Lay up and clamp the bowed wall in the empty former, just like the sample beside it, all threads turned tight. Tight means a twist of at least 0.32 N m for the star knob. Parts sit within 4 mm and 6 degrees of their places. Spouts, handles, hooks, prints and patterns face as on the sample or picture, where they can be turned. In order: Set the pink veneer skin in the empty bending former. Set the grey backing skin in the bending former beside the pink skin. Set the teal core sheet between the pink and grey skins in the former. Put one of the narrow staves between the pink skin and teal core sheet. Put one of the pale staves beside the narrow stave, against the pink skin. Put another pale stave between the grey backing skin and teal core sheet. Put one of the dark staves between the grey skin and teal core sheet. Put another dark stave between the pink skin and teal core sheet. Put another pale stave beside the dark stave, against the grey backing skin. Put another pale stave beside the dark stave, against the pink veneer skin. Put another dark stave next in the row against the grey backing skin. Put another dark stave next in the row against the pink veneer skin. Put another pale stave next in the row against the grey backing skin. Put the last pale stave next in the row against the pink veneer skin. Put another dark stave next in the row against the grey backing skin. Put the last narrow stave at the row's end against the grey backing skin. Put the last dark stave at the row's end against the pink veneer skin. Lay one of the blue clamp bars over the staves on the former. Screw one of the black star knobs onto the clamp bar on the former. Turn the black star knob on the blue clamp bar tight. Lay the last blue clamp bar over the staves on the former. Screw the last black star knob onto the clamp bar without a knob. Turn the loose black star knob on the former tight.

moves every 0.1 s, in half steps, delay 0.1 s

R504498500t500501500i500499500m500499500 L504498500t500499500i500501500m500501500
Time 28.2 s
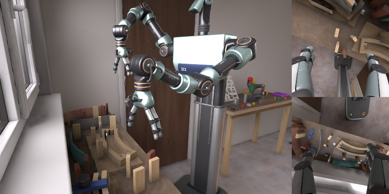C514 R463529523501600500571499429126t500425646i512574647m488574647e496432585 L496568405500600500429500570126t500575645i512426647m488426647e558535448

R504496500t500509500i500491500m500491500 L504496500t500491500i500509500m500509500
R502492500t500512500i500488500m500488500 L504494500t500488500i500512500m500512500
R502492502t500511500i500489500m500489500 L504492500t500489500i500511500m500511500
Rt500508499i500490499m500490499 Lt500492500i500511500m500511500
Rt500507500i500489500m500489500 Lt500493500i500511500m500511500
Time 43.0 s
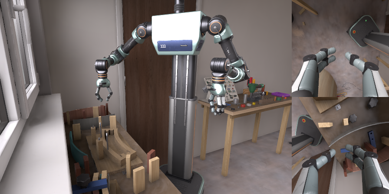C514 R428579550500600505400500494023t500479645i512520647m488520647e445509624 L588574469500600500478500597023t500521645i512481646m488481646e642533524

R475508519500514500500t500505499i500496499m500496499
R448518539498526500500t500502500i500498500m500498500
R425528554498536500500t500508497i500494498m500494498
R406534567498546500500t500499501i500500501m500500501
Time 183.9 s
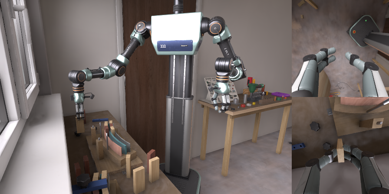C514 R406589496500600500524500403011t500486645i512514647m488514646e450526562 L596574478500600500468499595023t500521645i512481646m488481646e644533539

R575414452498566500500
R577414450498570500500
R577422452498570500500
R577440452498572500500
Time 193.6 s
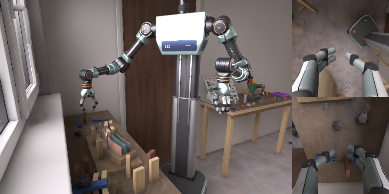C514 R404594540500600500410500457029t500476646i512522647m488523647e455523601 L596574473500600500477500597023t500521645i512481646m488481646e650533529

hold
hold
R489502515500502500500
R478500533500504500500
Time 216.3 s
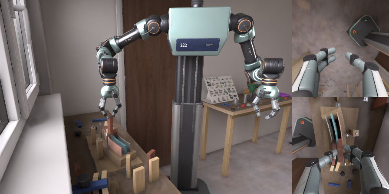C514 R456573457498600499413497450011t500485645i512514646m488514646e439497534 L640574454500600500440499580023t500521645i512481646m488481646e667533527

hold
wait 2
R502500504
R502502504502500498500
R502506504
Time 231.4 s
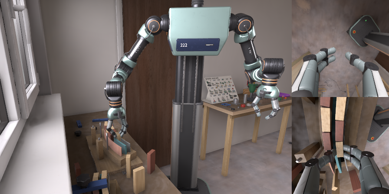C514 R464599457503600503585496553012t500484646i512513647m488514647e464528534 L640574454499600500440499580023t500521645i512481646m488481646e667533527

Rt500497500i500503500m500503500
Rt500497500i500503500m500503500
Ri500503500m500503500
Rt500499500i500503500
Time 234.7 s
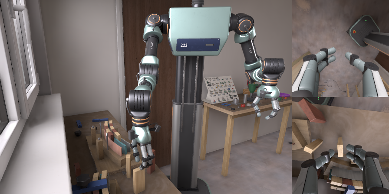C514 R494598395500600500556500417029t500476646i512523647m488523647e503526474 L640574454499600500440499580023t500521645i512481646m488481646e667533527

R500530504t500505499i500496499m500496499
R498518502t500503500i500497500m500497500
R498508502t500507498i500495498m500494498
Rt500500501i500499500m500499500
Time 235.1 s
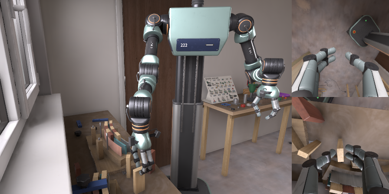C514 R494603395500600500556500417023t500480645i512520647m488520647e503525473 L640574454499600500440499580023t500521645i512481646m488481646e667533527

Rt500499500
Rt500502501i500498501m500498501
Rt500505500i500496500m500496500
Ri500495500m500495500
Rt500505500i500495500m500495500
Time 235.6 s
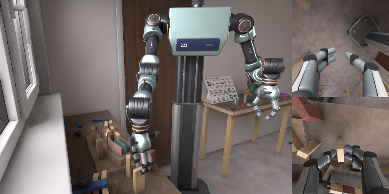C514 R494604395500600500556500417018t500483646i512518647m488517647e503525472 L640574454499600500440499580023t500521645i512481646m488481646e667533527

Rt500500499i500498500m500501500
Rt500507497i500496498m500496498
R500498502t500513494i500492496m500491496
Rt500518492i500488495m500487495
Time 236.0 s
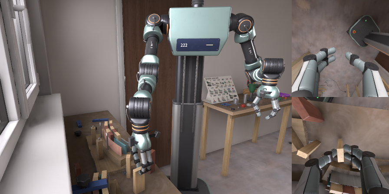C514 R494604395500600500556500417014t500484645i512515647m488516647e503525472 L640574454499600500440499580023t500521645i512481646m488481646e667533527

Rt500516493m500487495
hold
hold
R500480504500502500500
R496462508500506500500
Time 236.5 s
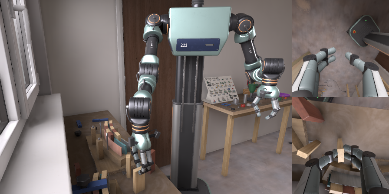C514 R494604395500600500556500417011t500486645i512515646m488515646e503525472 L640574454499600500440499580023t500521645i512481646m488481646e667533527

R487434523500518500500
R478412539500530498500
R471396550500540498500
R467398556500544500500
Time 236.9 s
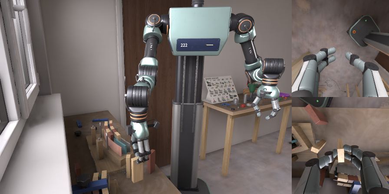C514 R492592399500600499546499411011t500486645i512515646m488515646e501530479 L640574454499600500440499580023t500521645i512481646m488481646e667533527

R464422562500550500500
R462450568500556500500
R451474583500570500500
R440482599500584500500
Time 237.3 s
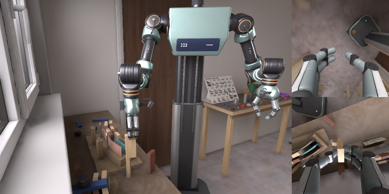C514 R485575411500600498513498401011t500486645i512515646m488515646e493534489 L640574454499600500440499580023t500521645i512481646m488481646e667533527

R431486610498590500500
R431486610498592500500
R438488603498586500500
R446492593500580500500
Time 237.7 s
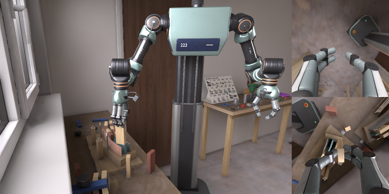C514 R472572432498600498454497411011t500486645i512515646m488515646e473533510 L640574454499600500440499580023t500521645i512481646m488481646e667533527

R464502566500558498500
R478510541500538498500
R489510519500518500500
hold
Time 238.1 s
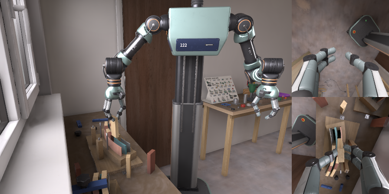C514 R463573446498600498421497439011t500486645i512515646m488515646e455521526 L640574454499600500440499580023t500521645i512481646m488481646e667533527

hold
hold
hold
R504500504500500502500
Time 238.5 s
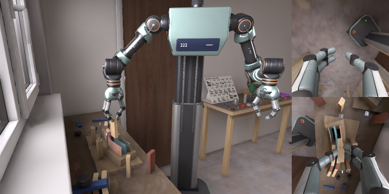C514 R462573447498600498420497441011t500486645i512515646m488515646e455520527 L640574454499600500440499580023t500521645i512481646m488481646e667533527

R506504504500498504500
R506506504
R502508502
R502510502
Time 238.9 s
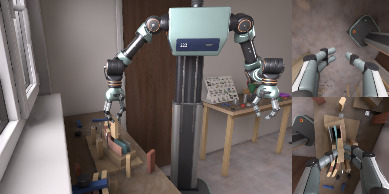C514 R463575447496600498420496440011t500486645i512515646m488515646e456522527 L640574454500600500440499580023t500521645i512481646m488481646e667533527

R500510502
R500510502
R500510502
R502510502
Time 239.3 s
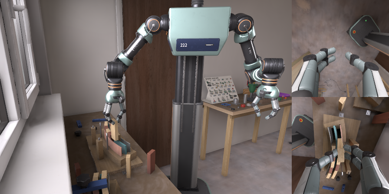C514 R463577447496600498420496440011t500486645i512515646m488515646e458523527 L640574454499600500440499580023t500521645i512481646m488481646e667533527

R502510502
R502510502
R500510502
R500508502
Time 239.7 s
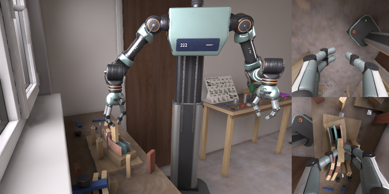C514 R463580447496600498420496440011t500486645i512515646m488515646e459524527 L640574454500600500440499580023t500521645i512481646m488481646e667533527

hold
hold
hold
R502506502
R502520502
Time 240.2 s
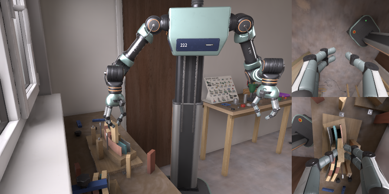C514 R463581447496600498420496440011t500486645i512515646m488515646e460525527 L640574454499600500440499580023t500521645i512481646m488481646e667533527

R502540502
R500556502
R500566502
R500564504
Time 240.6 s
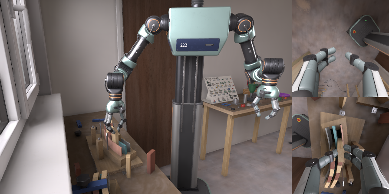C514 R463590447496600498420496440011t500486645i512515646m488515646e465528528 L640574454500600500440499580023t500521645i512481646m488481646e667533527

R500550504t500514494i500487495m500486494
R500532502500500502500
hold
R502502502
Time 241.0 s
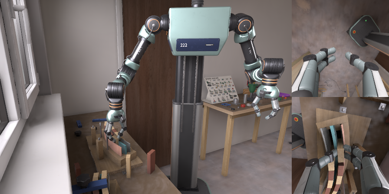C514 R463599447495600498420495440011t500486645i512515646m488514646e470532527 L640574454499600500440499580023t500521645i512481646m488481646e667533527

hold
hold
R500498502
hold
hold
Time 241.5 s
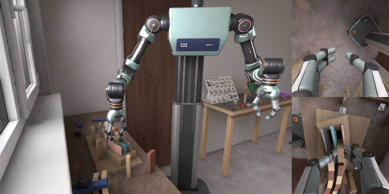C514 R463599447495600498420495440011t500486645i512515646m488514646e471532527 L640574454499600500440499580023t500521645i512481646m488481646e667533527

R500500502
Rt500512495i500490496m500489496
Rt500505498i500496498m500495498
Rt500499500i500501500m500501500
Rt500498500i500502500m500502500
Rt500497500i500503500m500503500
Ri500502500m500502500
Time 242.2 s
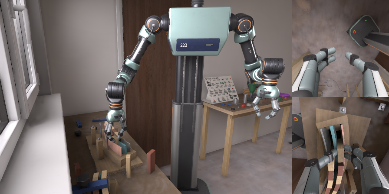C514 R463599447495600498420495440015t500484645i512516646m488516646e471532527 L640574454499600500440499580023t500521645i512481646m488481646e667533527

hold
Rt500498500
hold
Rm500501500
Rt500499500
Rt500496500i500504500m500504500
R502486502t500495501
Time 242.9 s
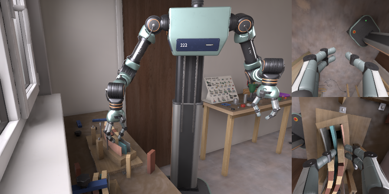C514 R463600447495600499420495440020t500481645i512518646m488518646e471532527 L640574454499600500440499580023t500521645i512481646m488481646e667533527

R502472504
R502452502500498500500
R504438500500494500500m500501500
R512446493500484498500
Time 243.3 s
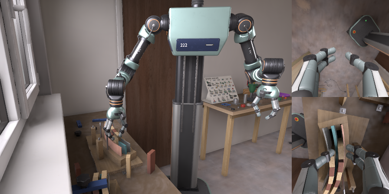C514 R463595447495600499420495440028t500476646i512522646m488522646e468531527 L640574454499600500440499580023t500521645i512481646m488481646e667533527

R523466487500470498500
R539492478502448498500
R554506467502426500500
R567512458502410500500
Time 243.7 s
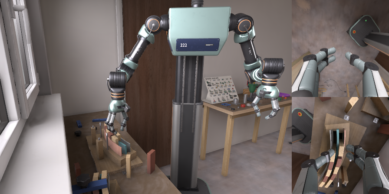C514 R467588445497600498435496424029t500476646i512522646m488522646e469531525 L640574454500600500440499580023t500521645i512481646m488481646e667533527

R571514456502404498500
R573514456502402498500
R571516456502402500500
R571516456502400500500
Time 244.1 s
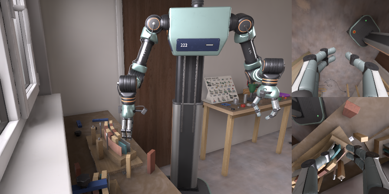C514 R482591435499600498495498400029t500476646i512522646m488522646e486539516 L640574454499600500440499580023t500521645i512481646m488481646e667533527

R571514456502400500500
R569514458502406500500
R564512462502414500500
R548510471502434500500
